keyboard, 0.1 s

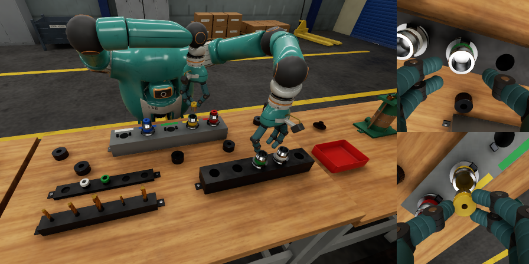R -2 379 647, 0 100 0, -90 0 43, 16, tips 0 -17 145, 12 17 147, -12 15 147. L 220 405 442, 0 100 0, -88 0 -47, 42, tips 0 30 145, 12 -29 146, -12 -29 147. Base. Camera 549, 2 63 78, 100 -3 0

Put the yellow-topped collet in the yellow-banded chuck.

R> a1 f7 s2 x15 L> f8
